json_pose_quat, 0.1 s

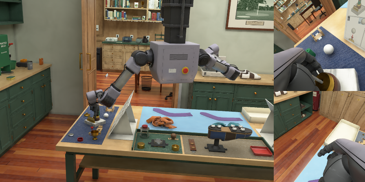R 480 -572 425, 41 24 -88, -9 -95 -30, 63, tips 15 -7 124, 25 99 126, 5 44 74, -11 40 66, -27 38 59. L 450 464 69, 1 1 -100, -94 33 -1, 40, tips 15 -15 124, 23 -71 125, 5 -69 125, -12 -43 56, -28 -41 51. Base. Camera -1726 700 906, 93 -25 -27, -25 -97 3
{"right": {"position": [0.480, -0.572, 0.425], "rotation": [0.140, -0.967, 0.076, -0.200], "gripper": 0.063, "thumb": [0.015, -0.007, 0.124], "index": [0.025, 0.099, 0.126], "middle": [0.005, 0.044, 0.074], "ring": [-0.011, 0.040, 0.066], "little": [-0.027, 0.038, 0.059]}, "left": {"position": [0.450, 0.464, 0.069], "rotation": [0.007, -0.578, 0.816, 0.001], "gripper": 0.040, "thumb": [0.015, -0.015, 0.124], "index": [0.023, -0.071, 0.125], "middle": [0.005, -0.069, 0.125], "ring": [-0.012, -0.043, 0.056], "little": [-0.028, -0.041, 0.051]}, "base": [0.000, 0.000, 0.000]}

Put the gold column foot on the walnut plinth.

{"right": {"thumb": [0.015, -0.006, 0.124], "index": [0.025, 0.100, 0.126], "middle": [0.005, 0.043, 0.075], "little": [-0.027, 0.037, 0.059]}, "left": {"position": [0.450, 0.464, 0.068], "rotation": [0.008, -0.578, 0.816, 0.002], "gripper": 0.038, "thumb": [0.015, -0.014, 0.124]}}
